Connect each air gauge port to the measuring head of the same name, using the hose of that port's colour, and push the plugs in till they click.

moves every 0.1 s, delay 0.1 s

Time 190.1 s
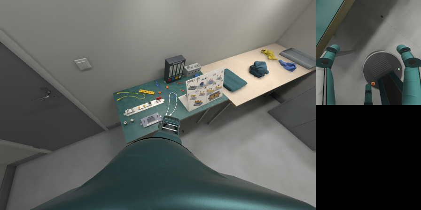C556 R500731297509595530550522416148t500416653i573542653m427542653e514626300

hold
R502503491499501500500t500506500i495497500m505497500
R505507477498504499500t500512500i490494500m510494500
R505510465497506498500t500511500i490494500m510494500
R502511459497506498500t500509500i491495500m509495500
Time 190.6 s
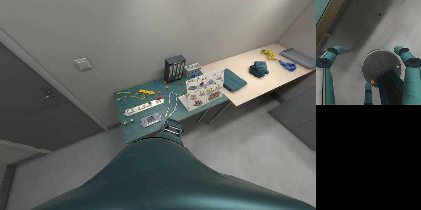C556 R501733292510595529548520415138t500422653i567539653m433539653e517628297

R497510456497507499500t500506500i491495500m509495500
R489509453497508499500t500505500i491495500m509495500
R482507454497508499500t500505500i491495500m509495500
R475505458497508500500t500507500i491495500m509495500
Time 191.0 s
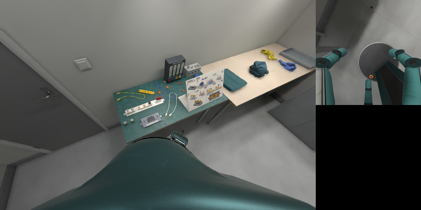C556 R498738271515596522538515409111t500433653i554531653m446531653e522636282

R469503464497509501500t500508500i490494500m510494500
R462500469498509501500t500508500i490494500m510494500
R455496475498509501500t500508500i490494500m510494500
R450493483499510501500t500508500i490494500m510494500
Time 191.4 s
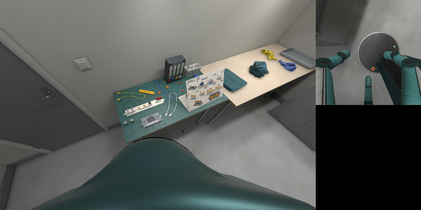C556 R483738256517597516525512404087t500443653i543525653m458525653e521643264

R448491492500510502500t500508500i489494500m511494500
R448488501500510502500t500510500i489494500m511494500
R449485510501510502500t500512500i490494500m510494500
R452483518502509501500t500512500i495497500m505497500
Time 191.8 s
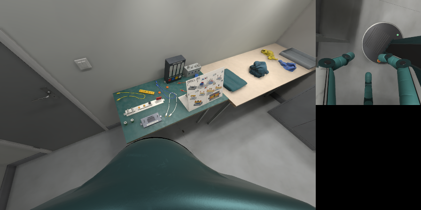C556 R464735254517598513512511401063t500453653i532518653m469518653e510648249

R455481523502509501500t500513499i496498499m503498499
R460480529503509501500t500504499i494497498m506497498
R463479533503509501500t500512496i482490493m518490493
R468478537503509501500t500504500i501500500m500500501
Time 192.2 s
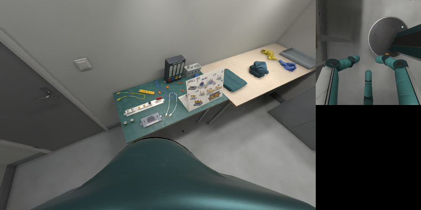C556 R443726266518597513496514401041t500467652i523513652m477513652e495649244

R472478540503509501500t500508499i494497498m506497498
R477477543504509500500t500499502i509505503m491505503
R481476544504508500500t500498501
R486475545503508499500
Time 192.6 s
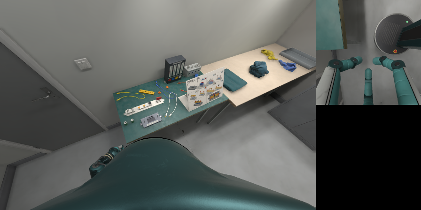C556 R432716284520597515483518403032t500473652i520512651m480512651e482648247

R490475546503508499500
R495474547504508499500
R498474546504508499500
R502474546503509499500
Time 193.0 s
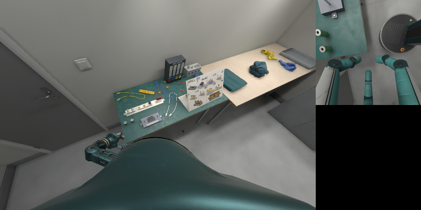C556 R429705304523596516472522407041t500471652i525514652m475514652e472645253

R506474546503509498500
R509473546503508498500
R512472545503508498500
R515473543503508498500
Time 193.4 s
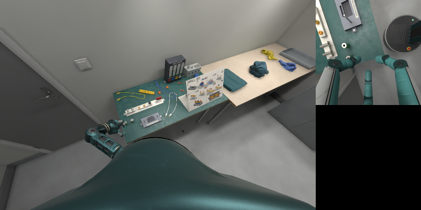C556 R432693324527595516461526412041t500471652i525514652m475514652e466641263

R518473542503508498500
R521472541502508498500
R524472540502508497500
R526472538502508497500
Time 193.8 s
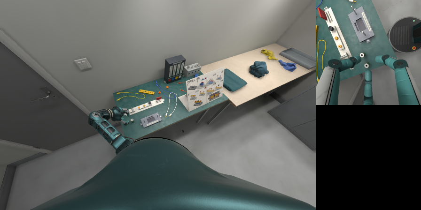C556 R440681342532594515451530418041t500471652i525514652m475514652e463636273

R528472536502508497500
R531472534502508497500
R532472532502508497500
R534471530502508497500
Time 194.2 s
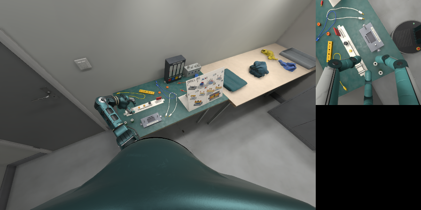C556 R452671355537592513444534425041t500471652i525514652m475514652e463631284

R536471528502508497500
R537472526501508497500
R538472525501509497500
R540471523501509497500
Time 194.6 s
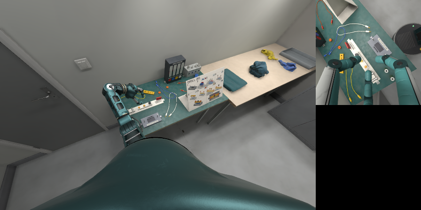C556 R467659367542590510436537432041t500471652i525514652m475514652e466626294

R541471520501508497500
R542471517501508497500
R542472515501508497500
R539474512500507497500
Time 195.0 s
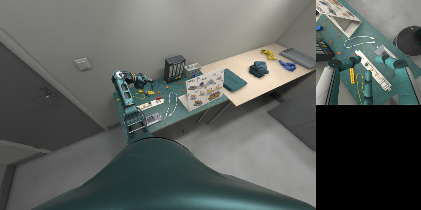C556 R485646375547588505430541442041t500471652i525514652m475514652e471620303

R533478509500506498500
R520487505500504499500
R507495501500502499500
hold
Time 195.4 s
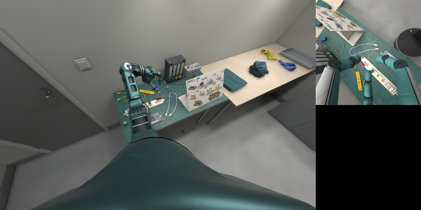C556 R499637379549587501426543448041t500471652i525514652m475514652e476615309

hold
hold
hold
B500500498
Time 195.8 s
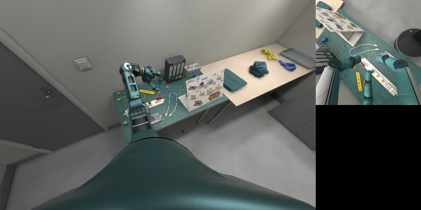C556 R499637379550587501426543448041t500471652i525514652m475514652e476615310

B500500493
B500500485
B500500476
R501500500 B500500467
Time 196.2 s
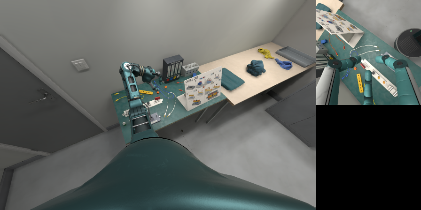C556 R499637379550587501426543448041t500471652i525514652m475514652e476615310

R502500500 B500500459
B500500451
B500500445
R501500500 B500500439
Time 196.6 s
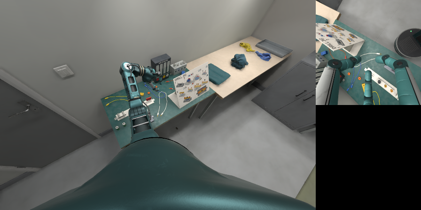C556 R499637379550587501426543448041t500471652i525514652m475514652e475615309

B500500434
R501500500 B500500428
B500500424
B500500421
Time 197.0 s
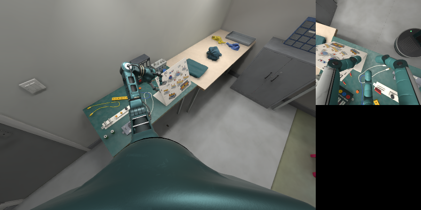C556 R500637379550587501426543448041t500471652i525514652m475514652e474615309

B500500419
B500500417
B500500416
B500500417
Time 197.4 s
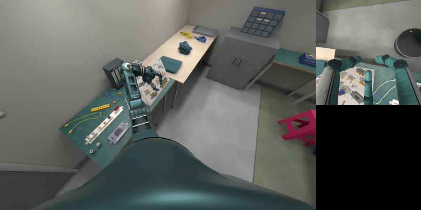C556 R500637379550587501426543448041t500471652i525514652m475514652e474615309

B500500418
B500500420
B500500423
B500500426
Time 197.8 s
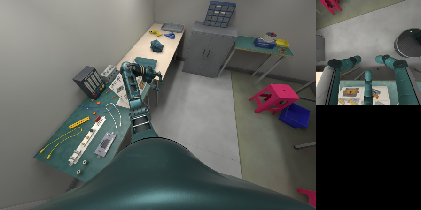C556 R500637379550587501426543448041t500471652i525514652m475514652e474615309

B500500432
B500500438
B500500444
B500500450
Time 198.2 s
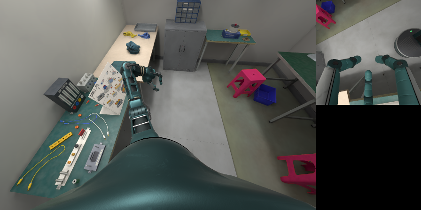C556 R500637379550587501426543448041t500471652i525514652m475514652e475615309

B500500457
R499500500 B500500465
B500500473
B500500482
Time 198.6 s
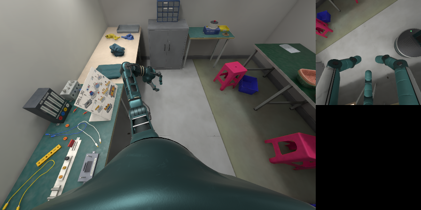C556 R499637379550587501426543448041t500471652i525514652m475514652e476615309

B500500491
R498500499 B501500497
B505500500
R499500500 B512500501
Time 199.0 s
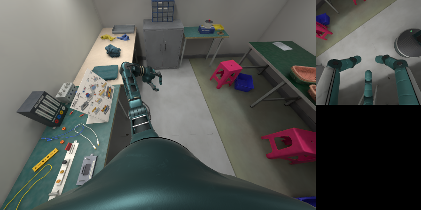C556 R499637379550587501426543448041t500471652i525514652m475514652e476615310

B518500501
B524500500
B530500500
B536500500
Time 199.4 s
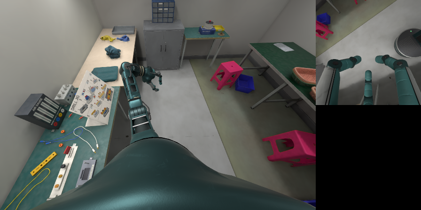C556 R499637379550587501426543448041t500471652i525514652m475514652e476615308

B541500500
B545500500
B550500500
B555500501
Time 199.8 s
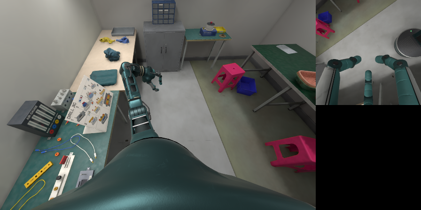C556 R499637379550587501426543448041t500471652i525514652m475514652e476615307

B559500501
B563500500
B566500500
B568500500
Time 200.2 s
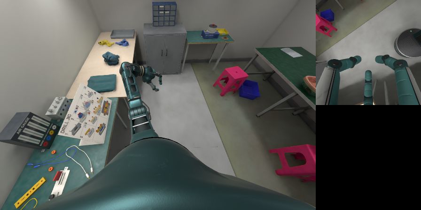C556 R499637379550587501426543448041t500471652i525514652m475514652e476615306

B571500500
B573500500
B574500500
B574500501
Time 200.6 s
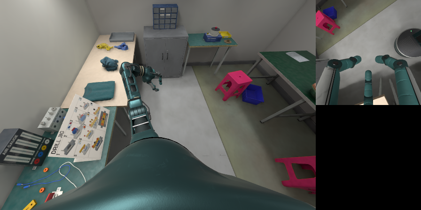C556 R499637379550587501426543448041t500471652i525514652m475514652e476615306

B574500501
B574500500
B573500500
B572500500
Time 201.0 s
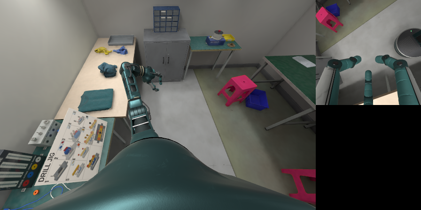C556 R499637379550587501426543448041t500471652i525514652m475514652e477615306

B571500500
B568500500
B565500501
B561500501
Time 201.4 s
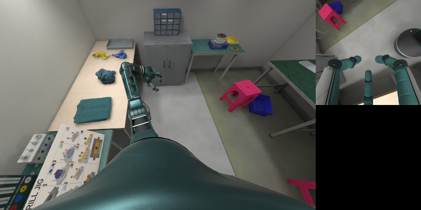C557 R499637379550587501426543448041t500471652i525514652m475514652e476615306

B558500500
B554500500
B549500500
B544500500
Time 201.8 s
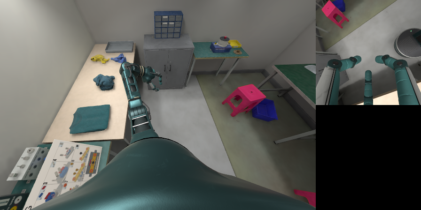C556 R499637379550587501426543448041t500471652i525514652m475514652e476615307

B539500500
B533500500
B528500500
B522500500
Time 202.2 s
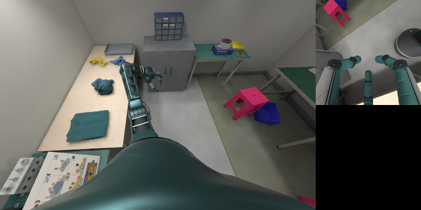C557 R499637379550587501426543448041t500471652i525514652m475514652e476615307

B516500500
B510500500
hold
B501500503
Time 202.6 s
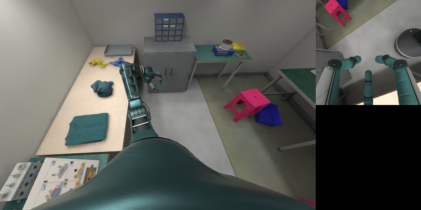C557 R499637379550587501426543448041t500471652i525514652m475514652e476615309

B500500509
B500500517
B500500524
B500500530
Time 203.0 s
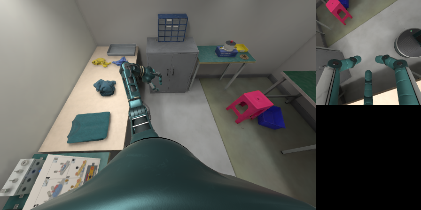C556 R499637379550587501426543448041t500471652i525514652m475514652e477615310

R498500501 B500500536
B500500542
B500500548
B500500553
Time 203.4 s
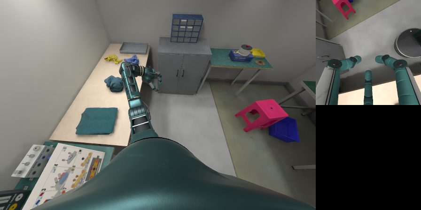C556 R499637379550587501426543448041t500471652i525514652m475514652e478615310

B500500559
R499500500 B500500563
R499500500500499500500 B500500567
B500500571
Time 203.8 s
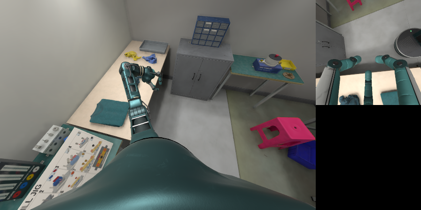C556 R498637379550587501426543448041t500471652i525514652m475514652e478615310

B500500576
B500500579
B500500580
B500500583
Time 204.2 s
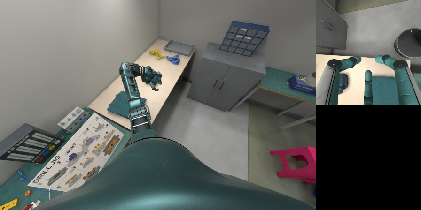C556 R499637379550587501426543448041t500471652i525514652m475514652e479615310

B500500585
B500500586
R499500499 B500500586
B500500586
